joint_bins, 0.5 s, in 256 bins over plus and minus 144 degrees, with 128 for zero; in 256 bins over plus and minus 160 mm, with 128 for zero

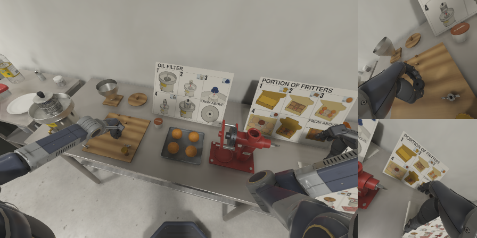R joints 22 37 39 116 -1 -115 -37, 358 -476 1071, 0 0 -100, 91 -42 0, 96, tips 15 -12 123, 21 106 124, 4 106 125, -13 107 122, -28 104 102. L joints 61 67 -109 77 46 -36 40, 563 320 864, -1 0 -100, -100 -1 1, 26, tips 15 -27 124, 24 -67 125, 5 -68 125, -10 -43 56, -22 -42 51. Torso joints 668. Base. Head 0 50. Camera 111 0 1525, 64 0 -77, 0 -100 0

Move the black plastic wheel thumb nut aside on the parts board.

128 128 128 128 128 128 128 255 128 128 128 128 128 128 128 128 128 128 128 128 128 128 128 128 127 128 127 128 128 128 28 128 128 128 128 128 128 128 128 128 128 128 128 128 128 128 128 128 128 128 128 128
